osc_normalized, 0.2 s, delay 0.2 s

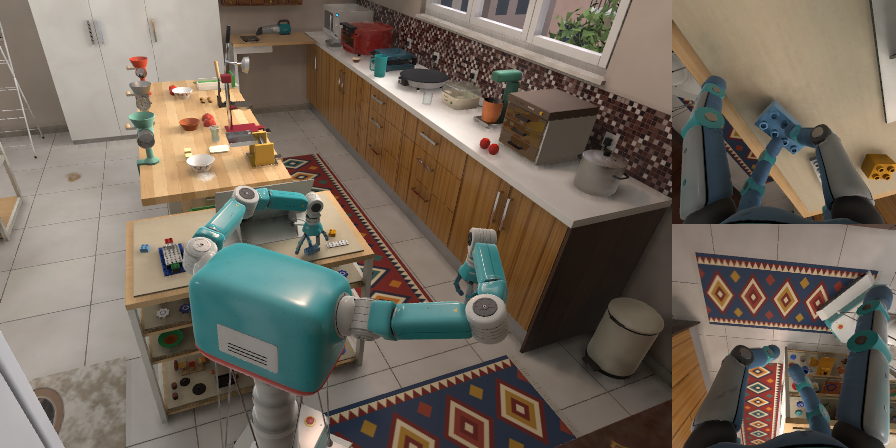R 360 -514 229, 1 0 -100, -7 100 0, 18, tips 0 -16 123, 95 0 110, 0 16 123, -96 0 108. L 584 145 49, 0 1 -100, 45 89 1, 8, tips 0 11 123, 80 0 120, 0 -11 123, -80 0 120. Base. Camera -795 -519 1202, 77 31 -56, 40 -92 4

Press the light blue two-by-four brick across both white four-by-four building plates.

[0.000, 0.000, 0.000, 0.000, 0.000, 0.000, 0.70, 0.000, 0.000, 0.000, 0.000, 0.000, 0.000, 0.000, 0.000, 0.000, 0.000, 0.000, 0.000, -0.155, 0.161, 0.154, 0.001, -0.001, 0.150, 1.00, 0.000, 0.000, 0.000, 0.000, 0.000, 0.000, 0.000, 0.000, 0.000, 0.000, 0.000, 0.000, 0.000, 0.000, 0.000]
